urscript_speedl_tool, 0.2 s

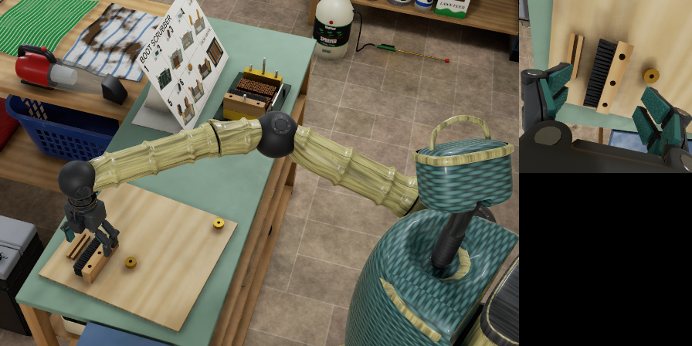R -345 1313 926, 0 100 1, 92 1 -39, 94. Camera 1417, 4 75 66, 100 -5 0

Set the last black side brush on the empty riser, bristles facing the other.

speedl(in_tool([0.004, 0.001, 0.002, 0.00, 0.00, 0.00]), a=5)
rq_move(42)
